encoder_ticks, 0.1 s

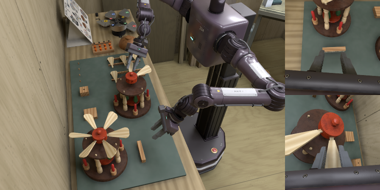R joints 111 47 -105 125 -48 -14 -103, 499 -33 235, 51 44 -74, 85 -15 50, 29. L joints 105 90 -103 114 -54 -4 -83, 529 379 196, 59 -16 -79, -26 -96 0, 37. Torso joints 771. Base. Camera 810 979 1127, -24 -65 -72, -94 35 0
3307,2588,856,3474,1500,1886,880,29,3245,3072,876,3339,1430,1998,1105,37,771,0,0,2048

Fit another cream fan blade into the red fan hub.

3330,2521,857,3496,1420,1818,1071,0,3242,3071,874,3339,1434,1997,1103,37,773,0,0,2048
